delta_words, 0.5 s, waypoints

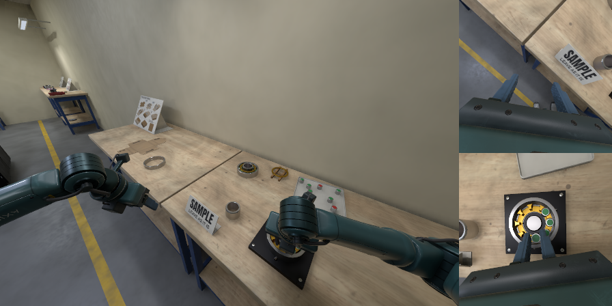R 166 432 262, 20 91 36, 88 0 -48, 19. L -266 366 329, 8 90 43, 99 -1 -16, 68. Base. Head -1 29. Camera 515, 0 49 87, 100 0 0

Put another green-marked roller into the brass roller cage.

R left 5 down 7 near 4 cw 1 close 4 L right 0 B500500500
